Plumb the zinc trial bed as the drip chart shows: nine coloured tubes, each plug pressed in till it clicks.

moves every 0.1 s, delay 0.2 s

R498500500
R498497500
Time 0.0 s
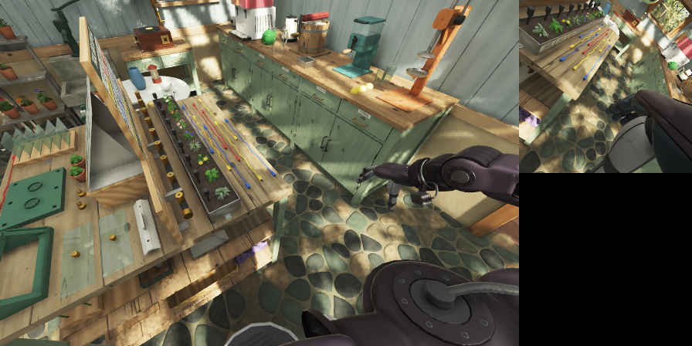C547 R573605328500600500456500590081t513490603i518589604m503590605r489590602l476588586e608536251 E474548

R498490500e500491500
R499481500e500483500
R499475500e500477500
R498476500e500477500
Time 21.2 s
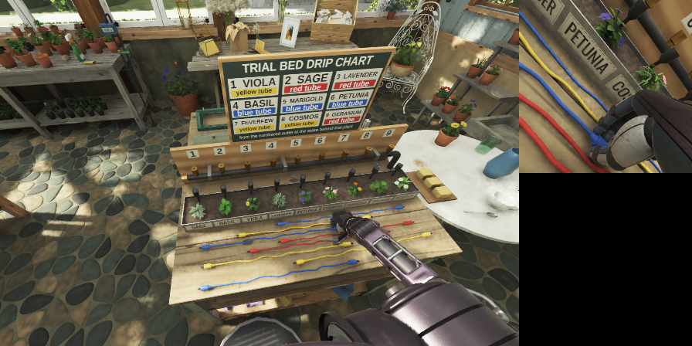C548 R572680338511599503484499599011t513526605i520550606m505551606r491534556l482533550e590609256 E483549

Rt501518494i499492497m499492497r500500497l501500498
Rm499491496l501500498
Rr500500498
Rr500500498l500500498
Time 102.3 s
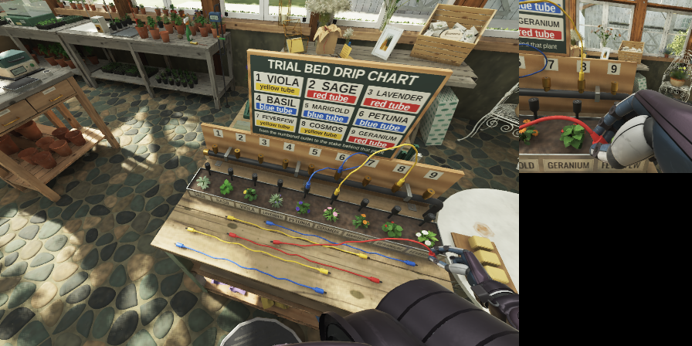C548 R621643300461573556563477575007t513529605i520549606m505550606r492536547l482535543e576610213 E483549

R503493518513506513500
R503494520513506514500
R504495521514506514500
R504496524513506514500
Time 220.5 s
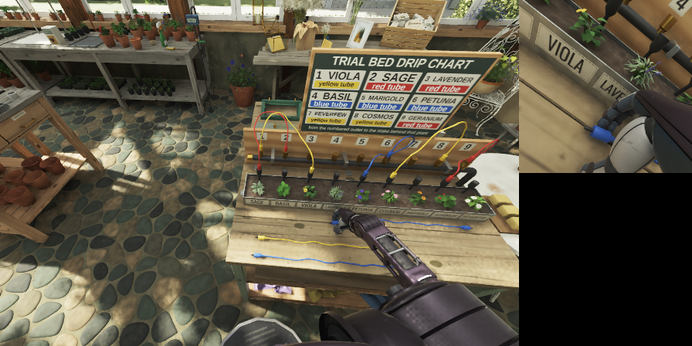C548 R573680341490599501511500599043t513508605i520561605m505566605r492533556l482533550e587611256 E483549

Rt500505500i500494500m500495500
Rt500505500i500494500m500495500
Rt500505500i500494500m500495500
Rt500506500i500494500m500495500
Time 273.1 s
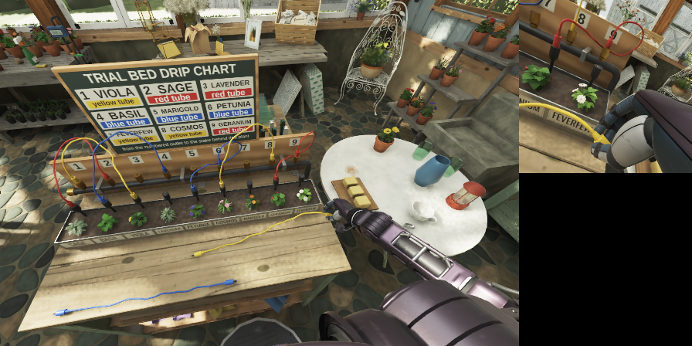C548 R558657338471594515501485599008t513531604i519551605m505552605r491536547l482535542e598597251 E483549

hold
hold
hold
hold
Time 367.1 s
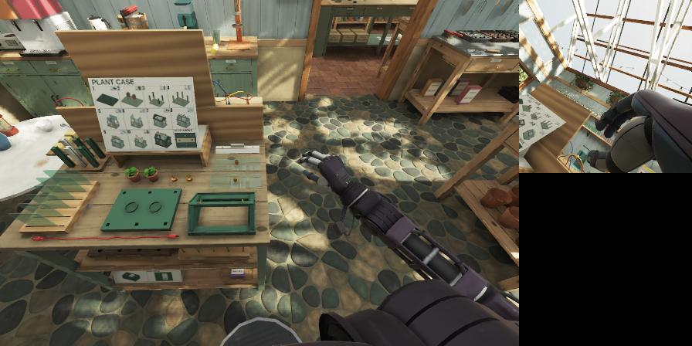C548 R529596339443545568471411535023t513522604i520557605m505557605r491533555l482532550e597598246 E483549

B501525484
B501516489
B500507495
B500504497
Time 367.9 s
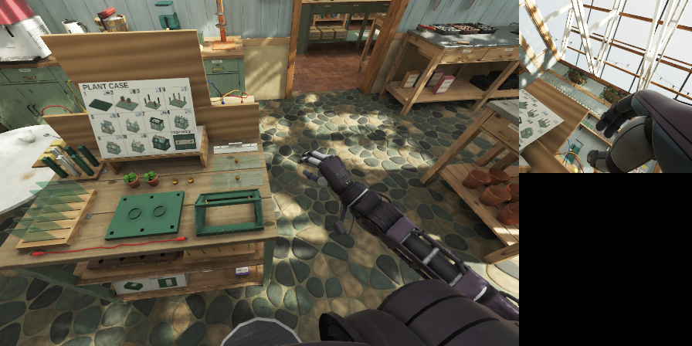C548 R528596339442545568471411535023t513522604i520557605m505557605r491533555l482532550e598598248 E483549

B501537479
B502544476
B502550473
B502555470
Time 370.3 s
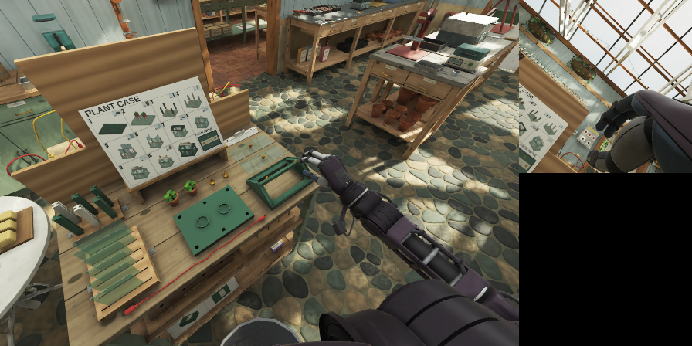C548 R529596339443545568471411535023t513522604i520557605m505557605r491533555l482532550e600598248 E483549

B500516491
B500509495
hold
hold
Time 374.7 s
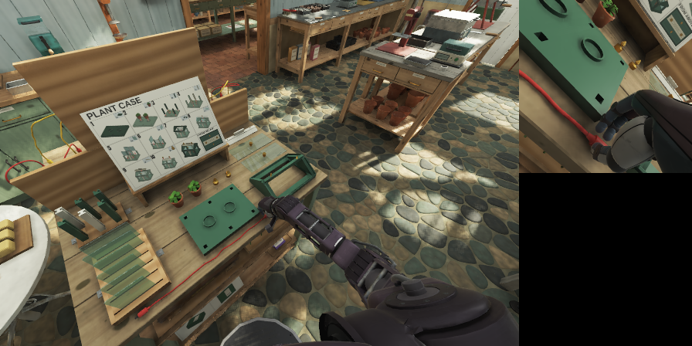C548 R506679351507599507434499575011t513529603i520553604m505553604r492534555l482533550e560619281 E483549

Ri501503501
Rt500504500i501498501m500495500
Ri500497501
Rt500504500i500496500m500495500
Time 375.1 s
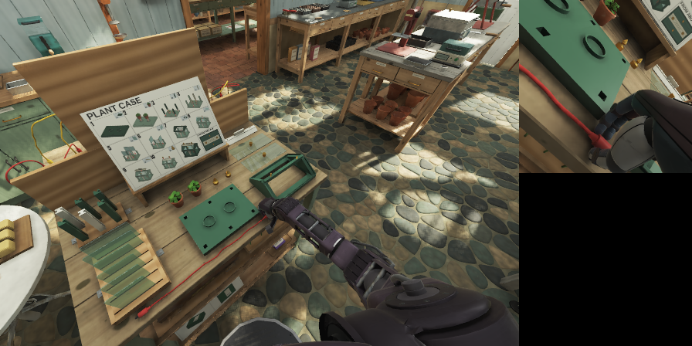C548 R506681351507599508434499575016t512525604i520552605m505555605r492534555l482533550e559620281 E483549

Rt500499500i500501500m500497500
Rt501506498i500497499m500498499
Rt502513496i499494498m499495497r500500498l501501498
Rt502518494i499492497m499493496
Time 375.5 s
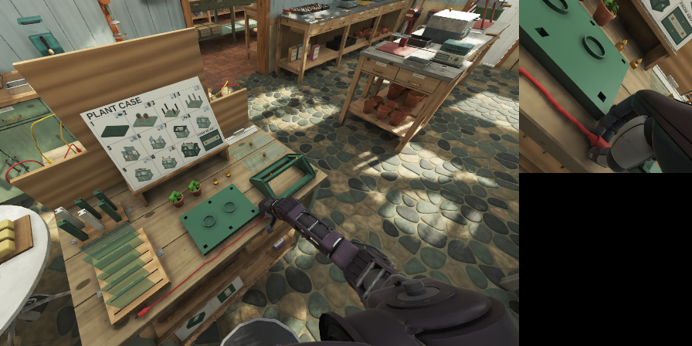C548 R506680351507599508434499575012t512525605i520550605m506550606r492534555l482533550e559620281 E483549

Rt501516495r500500498l501500498
Ri499491497r500500498l500500498
Rr500500498l500500498
Rr500500498l500500498
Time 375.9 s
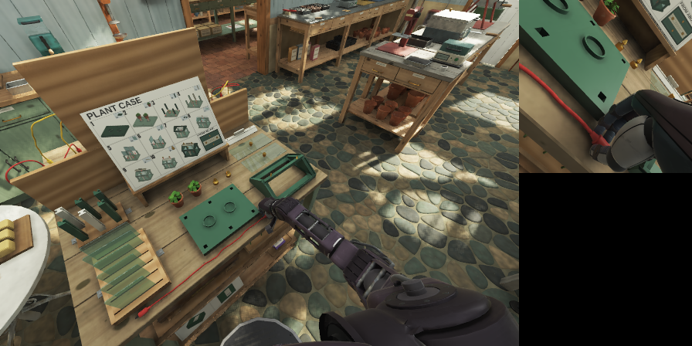C548 R506681351507599508434499575008t513528604i520549605m505549605r492534553l483533548e559620281 E483549

hold
R500497499i498493497r500500498l500500498
R500488498500500500500
R499477499501500502500t501512496i498494498m500494498r500500498l500501498
R499469498502500504500t500510497i499495498m500496498r500501498
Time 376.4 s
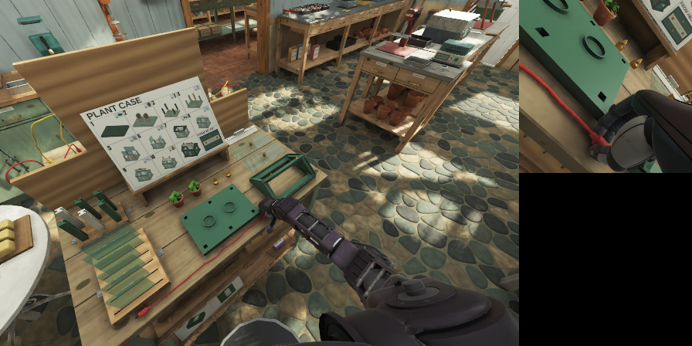C548 R506680351507599507434499575008t513528604i521549605m505549605r492534550l482533545e559620281 E483549

R499464497504500507500
R499460496505500509500i499494498m500495498l500501499
R498455496506499511500t501512496i498493498m500494497r500501499
R497452494506499513500t501514495m500493497
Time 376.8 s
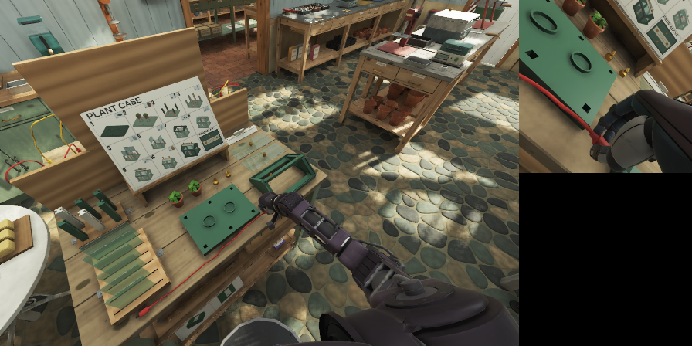C548 R506669350502599510434494575009t513528604i520549605m505550605r492535548l482534543e564618279 E483549

R496450493505498514500t501515495i498492497
R495448492505498515500r499501500
R495446491504497516500
R494445490503497516500
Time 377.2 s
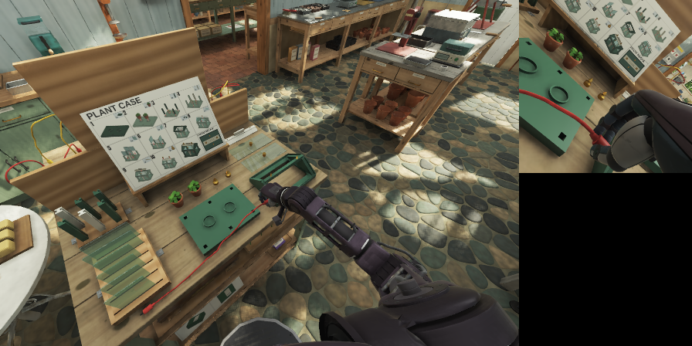C548 R505651349485597518436477573008t513528604i520549605m505550605r492535547l482535542e573615276 E483549

R493444490501496516500
R492445490499496516500
R492444490497495516500
R492444490496495515500
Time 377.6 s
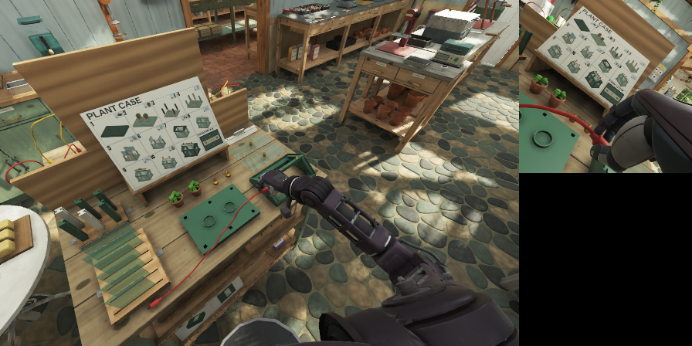C548 R502631346467592521439462570008t512528604i520549605m505550605r491536547l482535542e580611276 E483549

R493444491494495515500e506487513
R493445492492495514500
R493446493490495514500
R493447494488496513500
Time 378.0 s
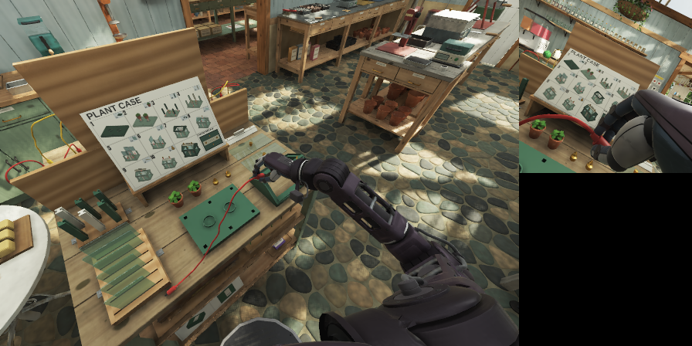C548 R499606341445582514445452568008t512528604i520549605m505550605r491536547l482535542e584605280 E483549

R495450494487497511500
R495452495486497510500
R496454496486498509500
R497457498487499508500
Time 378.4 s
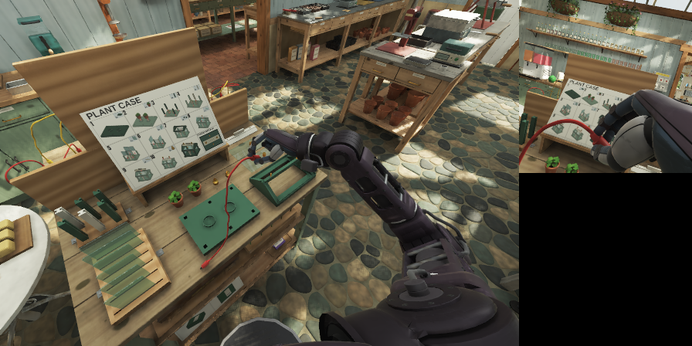C548 R496585339431572498449454573008t512529604i520549605m505550605r491536547l482535542e583599288 E483549

R498460499488499507500
R498463499490499506500
R498465499491499505500t502512496i499494498m500494498
R498468499493500504500t502510497i499495498m500495498
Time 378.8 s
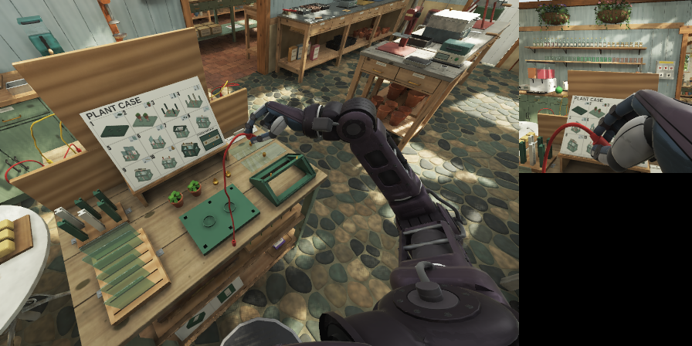C548 R495567337424563484452462579008t512529604i520549605m505550605r491536547l482535542e581593296 E483549

R499471499494500503500
R499475499496500502500
R499481499
R499487499499500501500
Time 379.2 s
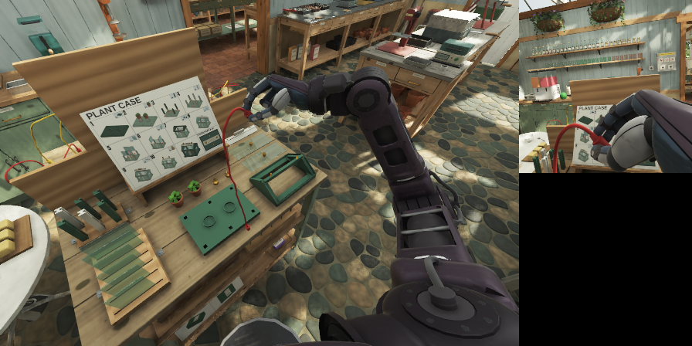C548 R495554337420556477454468583008t512528604i520549605m505550605r491536547l482535542e579587302 E483549

R499492499499500500500
hold
hold
hold
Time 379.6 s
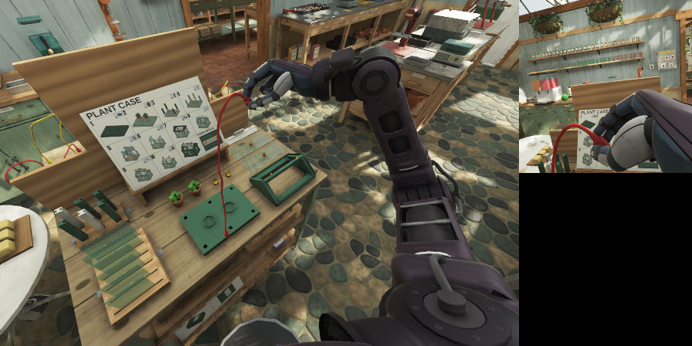C548 R495548337420555476454470584008t512528604i520549605m505550605r491536547l482535542e578583305 E483549

hold
hold
B501498499
B503493497
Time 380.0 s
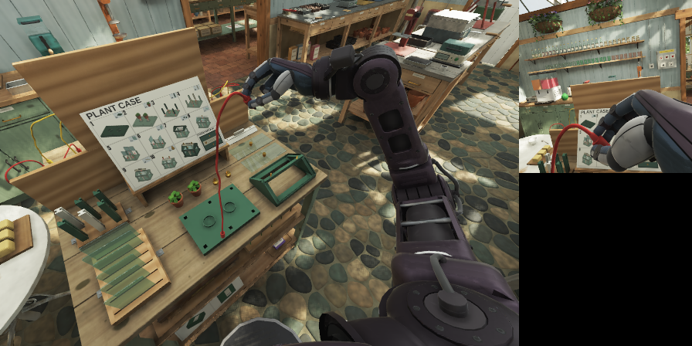C548 R495548337420555476454470584008t512528604i520549605m505550605r491536547l482535542e578583305 E483549

B506487495
B509481493
B512476491
B514470489
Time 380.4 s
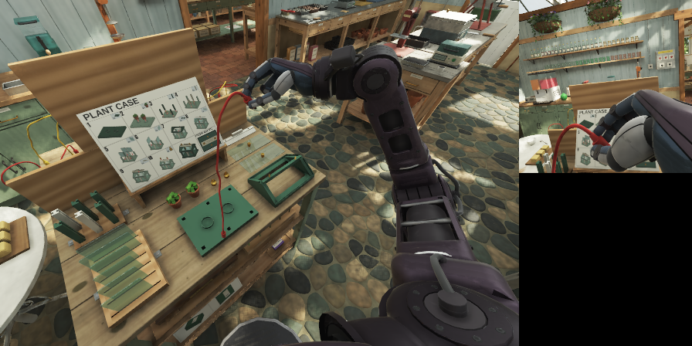C548 R496548337420555476454470584008t512528604i520549605m505550605r491536547l482535542e579583306 E483549

R499500500 B516465487
B518461486
B520456484
B521452482
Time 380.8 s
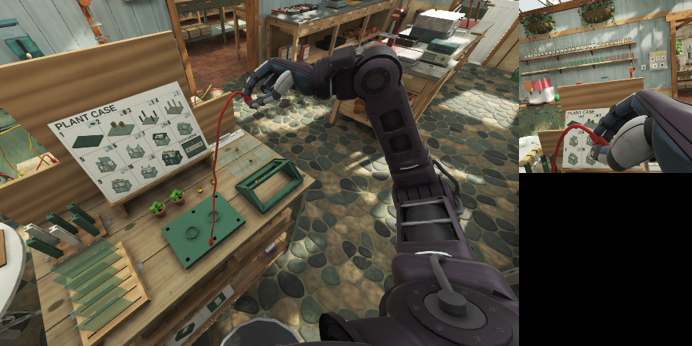C548 R495548337420555476454470584008t512528604i520549605m505550605r491536547l482535542e579583305 E483549

B523449480
B525445479
B526442479
B527440478
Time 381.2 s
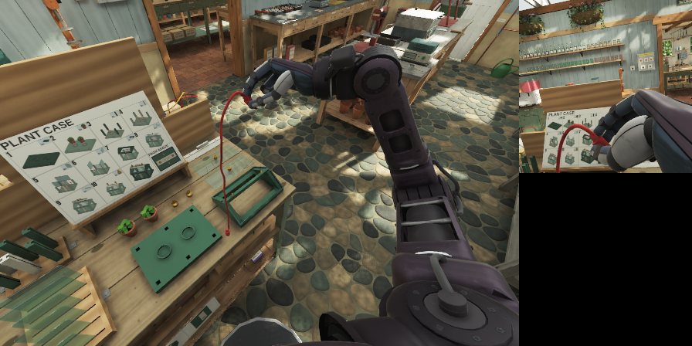C548 R495548337420555476454470584008t512528604i520549605m505550605r491536547l482535542e578583305 E483549

B528438477
B528437477
B528437477
B529435476
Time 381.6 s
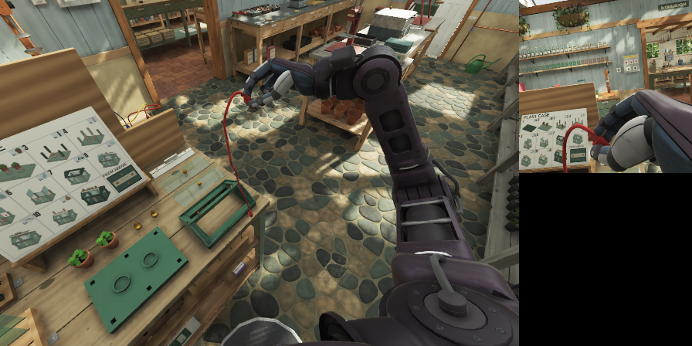C548 R495548337420555476454470584008t512528604i520549605m505550605r491536547l482535542e578583305 E483549

B529435475
B528437476
B528438477
B527440478
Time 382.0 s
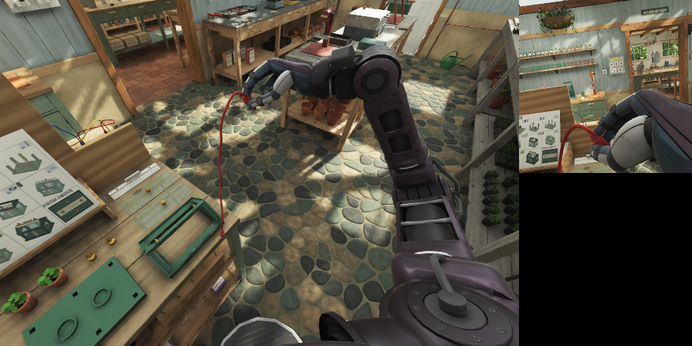C548 R495548337420555476454470584008t512528604i520549605m505550605r491536547l482535542e578583305 E483549

B526442478
B525445479
B524448481
B522452482
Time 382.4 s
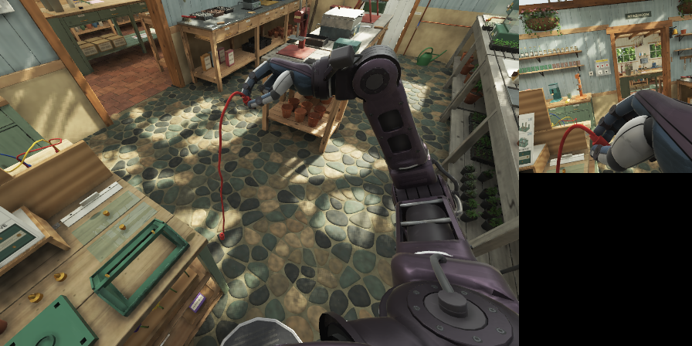C548 R495548337420555476454470584008t512528604i520549605m505550605r491536547l482535542e578583305 E483549

B520457484
B518461485
B515466487
B513470489
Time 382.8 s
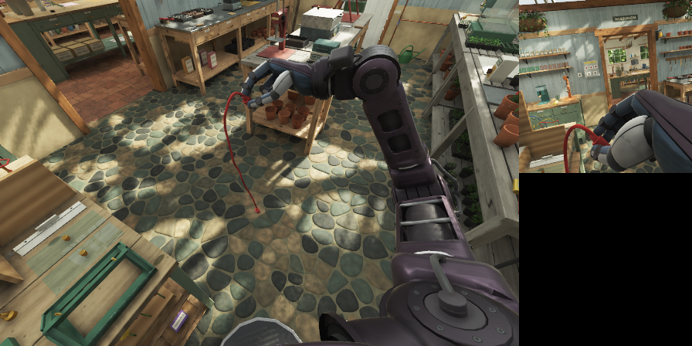C548 R495548337420555476454470584008t512528604i520549605m505550605r491536547l482535542e577583305 E483549

B511475491
B509481493
B506487495
Ri499496499 B504493497
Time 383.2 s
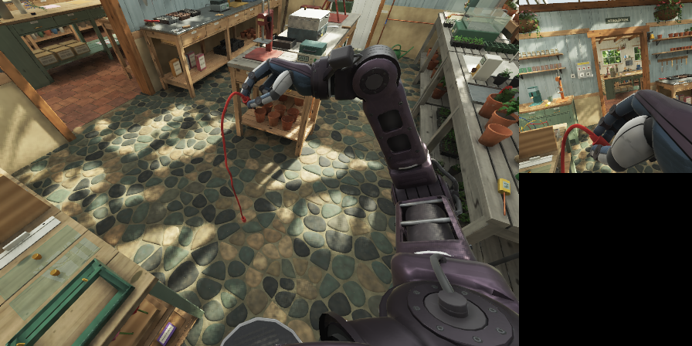C548 R495548337420555476454470584008t512528604i520549605m505550605r491536547l482535542e577583305 E483549

B503497498
B508499497
B516498493
B527496488
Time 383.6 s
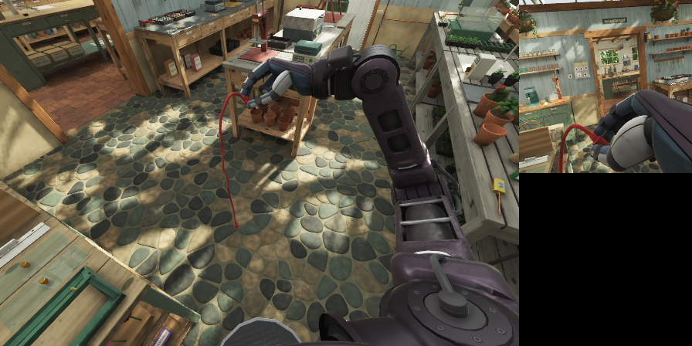C548 R495548337420555476454470584009t512528604i520549605m505550605r491536547l482535542e577583305 E483549

B536493484
B544491480
B551490477
B557489475
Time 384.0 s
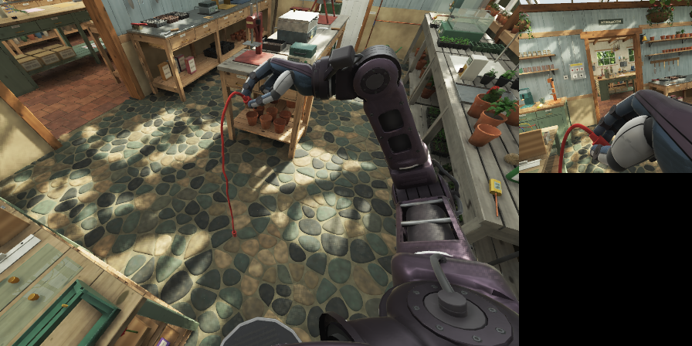C548 R495548337420555476454470584009t512528604i519549605m505550605r491536547l482535542e578583307 E483549

B560489473
B563488471
B565487470
B565487471
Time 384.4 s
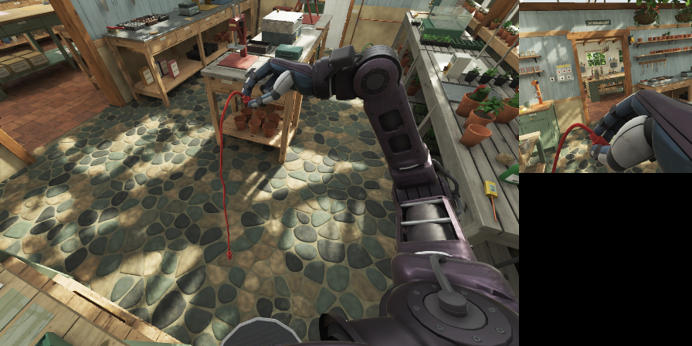C548 R495548337420555476454470584009t512528604i519549605m505550605r491536547l482535542e578583306 E483549

B564487471
B561488472
B557489474
B551490477
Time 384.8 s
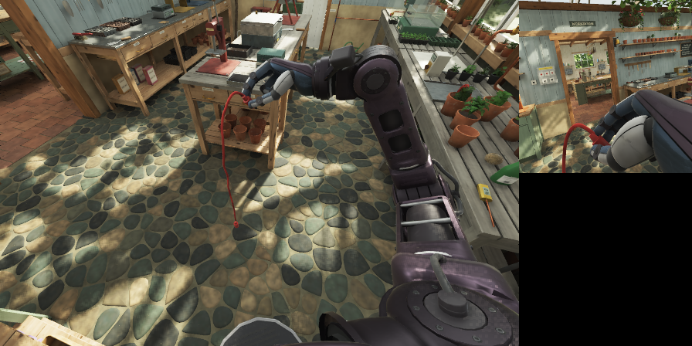C548 R495548337420555476454470584009t512528604i519549605m505550605r491536547l482535542e578583305 E483549

B545492480
B537493484
B528495488
B518497492
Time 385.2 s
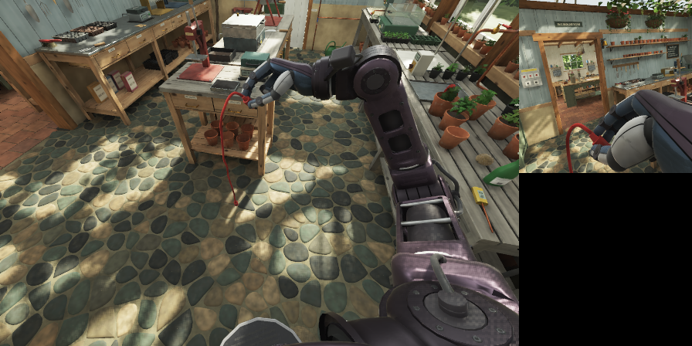C548 R495548337420555476454470584009t512528604i519549605m505550605r491536547l482535542e578583305 E483549

B508499496
hold
B501500499
B502500499
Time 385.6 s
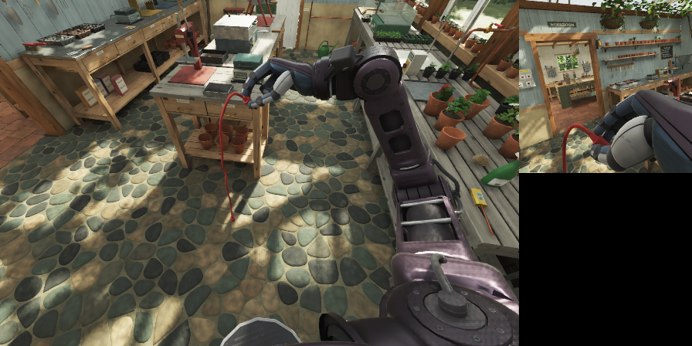C549 R495548336420555476454470584009t512528604i519549605m505550605r491536547l482535542e578583304 E483549

B504499499
B505499498
B506499497
B506499497
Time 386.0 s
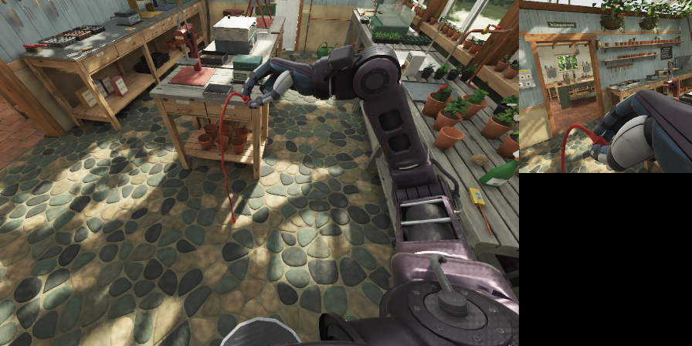C548 R495548337420555476454470584009t512528604i519549605m505550605r491536547l482535542e578583306 E483549

B507499497
B508499497
B508498496
B509498496
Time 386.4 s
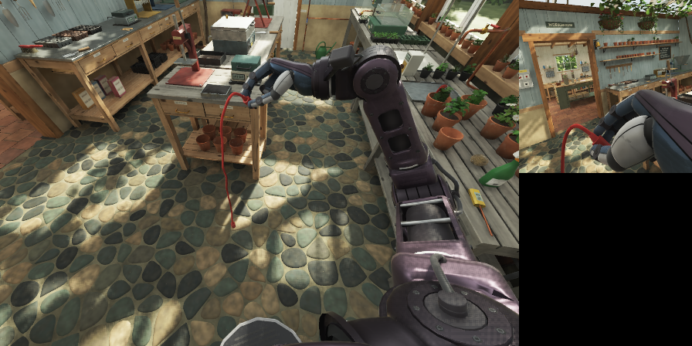C548 R495548337420555476454470584009t512528604i519549605m505550605r491536547l482535542e578583306 E483549

B510498495
B511498495
B510498495
B511499495
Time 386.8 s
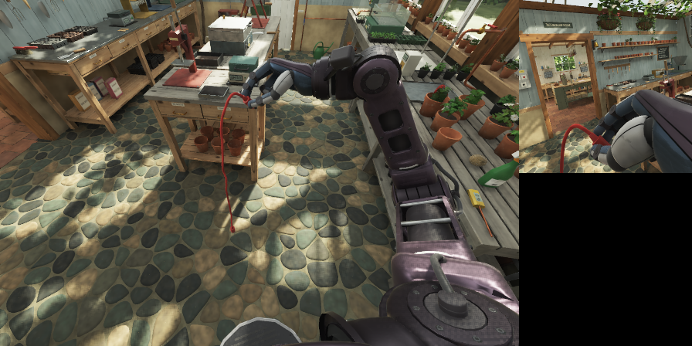C548 R495548337420555476454470584009t512528604i519549605m505550605r491536547l482535542e578583306 E483549

B511499495
B511498495
B511498496
B511498496
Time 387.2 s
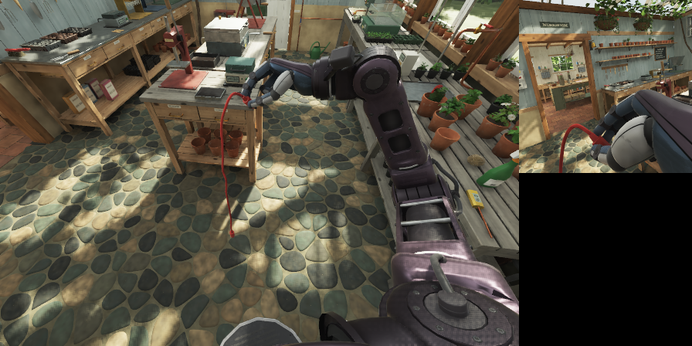C548 R495548337420555476454470584009t512528604i519549605m505550605r491536547l482535542e578583306 E483549

B510498495
B510498495
B510498496
B509498496
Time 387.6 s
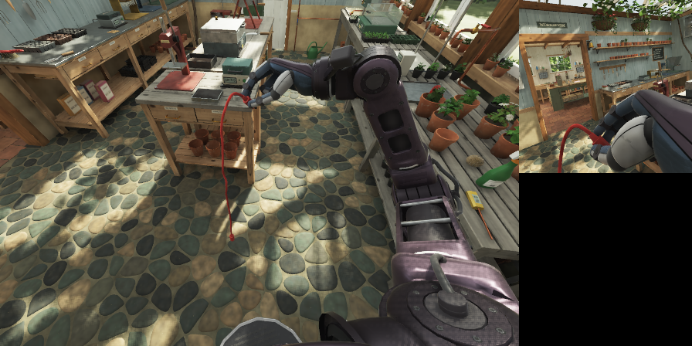C548 R495548337420555476454470584009t512528604i519549605m505550605r491536547l482535542e578583306 E483549

B508499496
B507499496
B507499497
B506499498
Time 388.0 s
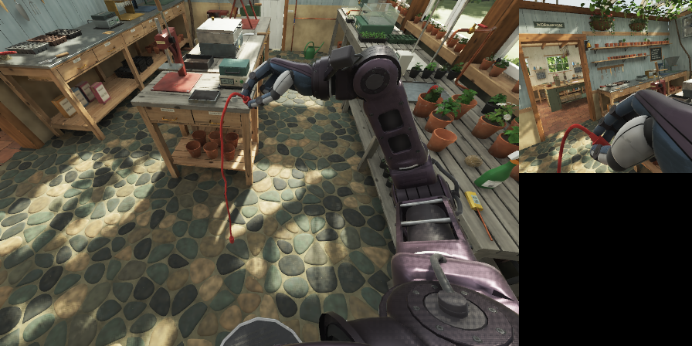C548 R495548337420555476454470584009t512528604i519549605m505550605r491536547l482535542e578583305 E483549

B505499498
B504499498
hold
B502500499
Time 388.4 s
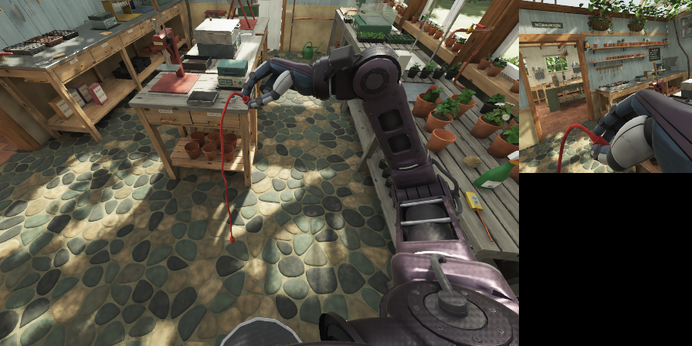C548 R495548337420555476454470584009t512528604i519549605m505550605r491536547l482535542e578583305 E483549

hold
hold
hold
B501500500
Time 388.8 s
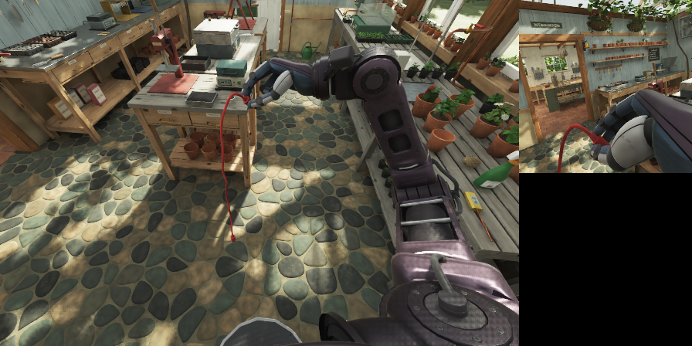C548 R495548337420555476454470584009t512528604i519549605m505550605r491536547l482535542e578583305 E483549

B502499499
B503499499
B503500499
B503500498
